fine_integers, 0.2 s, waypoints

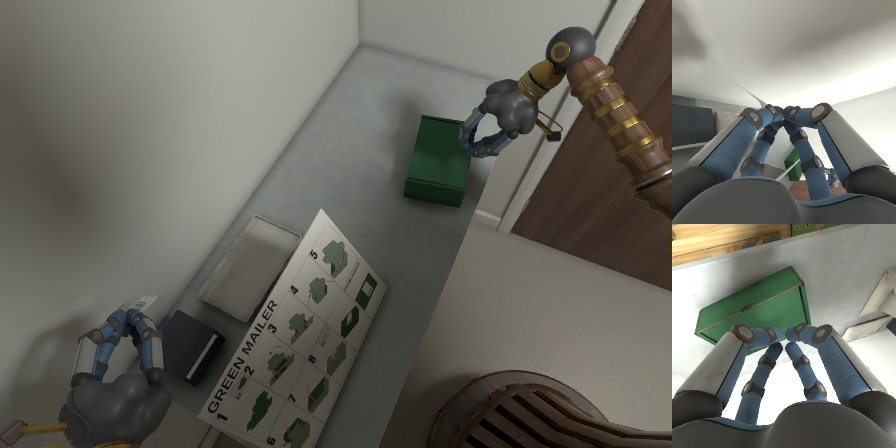R 675 -223 171, 27 37 -89, 41 79 45, 13, tips 0 -16 179, 17 0 179, 0 16 179, -16 0 179. L 657 568 373, 92 -34 -21, 30 22 93, 9, tips 0 11 178, 10 -2 180, 2 -17 180, -12 -1 179. Base. Camera 293 396 972, 44 -25 -86, -59 -80 -7
67543,-22309,17141,7122,28080,6462,1337,0,-1649,17894,1663,-26,17902,5,1648,17867,-1621,-12,17911,65713,56849,37342,13222,12697,6467,859,0,1081,17774,969,-196,18005,221,-1738,17987,-1183,-62,17909,0,0,0

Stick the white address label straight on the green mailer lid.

67522,-22314,17148,7118,28074,6465,1325,0,-1587,17824,1638,-78,17845,5,1683,17890,-1631,-74,17868,65696,56858,37337,13221,12652,6468,0,0,764,17626,519,-495,17761,-35,-1065,17611,-696,-181,17679,4,4,0
